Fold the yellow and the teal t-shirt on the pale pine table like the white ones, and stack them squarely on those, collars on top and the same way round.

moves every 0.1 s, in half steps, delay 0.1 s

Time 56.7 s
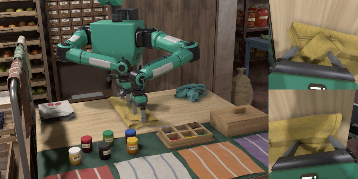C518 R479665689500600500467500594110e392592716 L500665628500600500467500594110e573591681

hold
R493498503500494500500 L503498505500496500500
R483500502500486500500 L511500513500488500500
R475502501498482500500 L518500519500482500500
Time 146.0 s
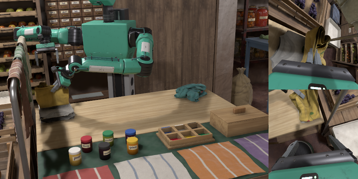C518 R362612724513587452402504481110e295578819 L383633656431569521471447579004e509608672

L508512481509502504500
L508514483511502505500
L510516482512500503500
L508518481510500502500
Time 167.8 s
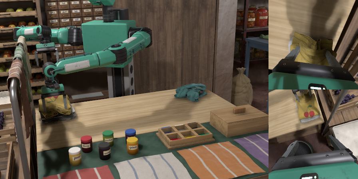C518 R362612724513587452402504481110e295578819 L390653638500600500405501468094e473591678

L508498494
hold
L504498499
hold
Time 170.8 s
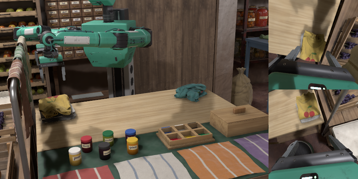C518 R362612724513587452402504481110e295578819 L392613638500600500405500467094e476570677

B485528536
B479539549
B474547560
B470553568
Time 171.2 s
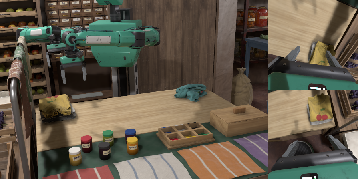C518 R387612716519587454405504470110e306577805 L427613634500600500410500457094e500570682

B468556572
B469556572
B470553571
B472549565
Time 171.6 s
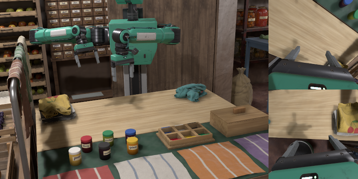C518 R438612710529587459415504448110e342578776 L496613639499600500422500437094e561570705

B477542555
B483532542
B489521528
B495510513
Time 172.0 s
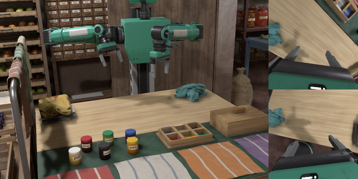C518 R467612711534587463422504438110e363578764 L534613649499600500431499427094e589570723

hold
hold
hold
hold
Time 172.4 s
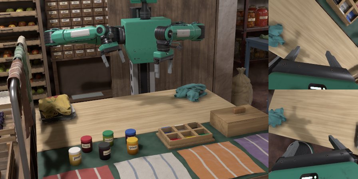C518 R467612711534587464422504437110e363578764 L534614649500600500432500427094e589570723

hold
hold
hold
hold
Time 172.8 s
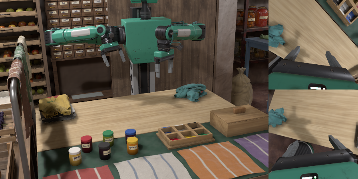C518 R468612711534587463422504437110e364578764 L535613649500600500432500427094e590570724

hold
hold
R514502503502502502500 L512500511500502500516
R528506504505502503500 L521504517500506500500
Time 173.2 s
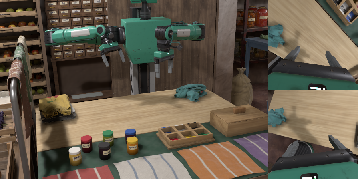C518 R468612711534587463422504437110e364578764 L535613649500600500432500427094e590570723

R544512506507502506500 L532508524500508500500
R552514506508504508500 L538510529500510500500
R560516507510506509500 L545510535500510500500
R566520507512506509500 L550512540500512500500
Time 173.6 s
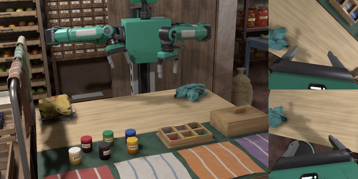C518 R478616712528591468420504440110e373572746 L542616655500600500426500432110e603572725

R574522509512506509500e578468401 L556514543502514500500
R580524508512508511500e591466398 L559516546502516500500
R586524509514508511500e607470397 L562518551502518500500e575510529
R590526510516508512500e614478405 L566518552500518500500e577510532
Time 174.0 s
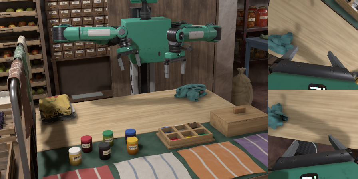C518 R495621713520595476416504445110e392566725 L554619664500600500419500441110e619574730

R590526510516508512500e620484416 L566518552500518500500e575512531
R588526510516508512500 L564518552502518500500e570514536
R586524509514508511500 L562516551502516500500
R582522508514508509500 L561514549502516500500
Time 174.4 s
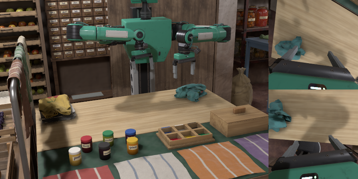C518 R513627715510599487413502451110e417563710 L568624675500600500412500452110e635577739

R576522509512508509500 L556514543500514500500
R570520508512506509500 L552514541500514500500
R562518508510506509500 L545512537500512500500
R552514506509506506500e565504484 L538508531502510500500
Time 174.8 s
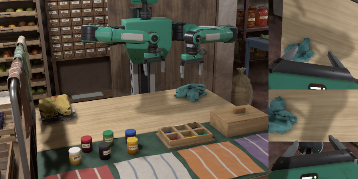C518 R527631716503600495411500455110e433564704 L578627683500600499408499460110e644579745

R542512505507504504500 L529506525502508500500
R530506503505502503500 L522506519500506500500
R516504504 L511504513
L503500507500502498500
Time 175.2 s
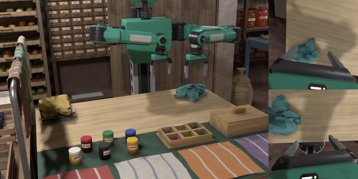C518 R536633717499600500410499457110e446565702 L584628687499600500406499465110e651581752

hold
hold
hold
hold
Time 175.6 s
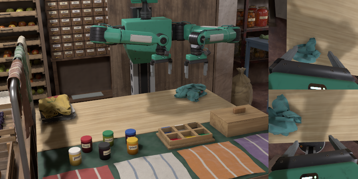C518 R535633717500600500410500457110e446565702 L584628688500600500406500466110e651581751

R498498500
hold
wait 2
R502500500500512500460 L504494499500504500500
R506500499500524500460 L513490499500508500500
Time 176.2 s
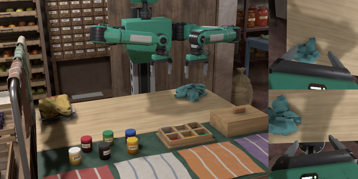C518 R535633717500600500409500458109e446565702 L584628688500600500406500466110e651580751

R509502498500530500460 L517490498500510500500
R509502498500532500469 L517490498500510500500
R509502496500534500500 L515490497500510500500
R509502496498534500500 L515488497500510500500
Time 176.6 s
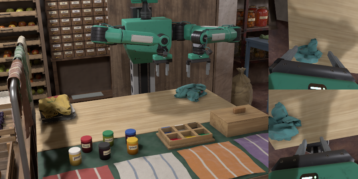C518 R537634716500600500403500476045e448565701 L587627687500600500404500472110e652580753

R511504496498534500500 L517488498500512500500
R511504496500536500500 L517488498500512500500
R511504496500536500500 L516490500500512500500
R511506496500536498500e513498499 L516490500498512500500e503492507
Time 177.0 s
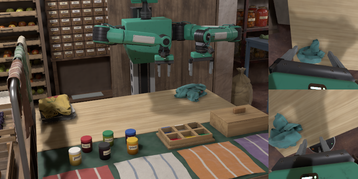C518 R540635715499600500400499502045e450565701 L591625686500600500402500480110e653580754

R511506498498538498500 L517488498498512500500
R511506496498538500500 L517488498500512500500
R511506496500538500500 L516490500500514500500
R513508495500538500500 L518490500500514500500
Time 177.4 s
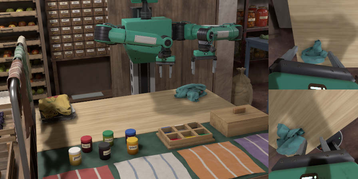C518 R543637714500600500405500532045e454565701 L595623685500600500400500490110e655578756

R513508497500540500500 L518488500500514500500
R513508497500540500500 L516488500500514500500
R513506497498536500500 L516488500500518500500
R513508495498534500500 L517488498500522500500
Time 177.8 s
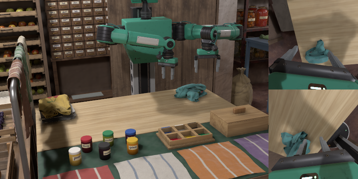C518 R546638713500600500417500555045e456565701 L599621685500600500400500499110e656578757

R515508495500534500500 L519486498500524500500
R515510495500534498500 L520486501500524500500
R515512495500532500500 L520486501500526500500
R515512495498532500500e520502501 L520488501500526500500
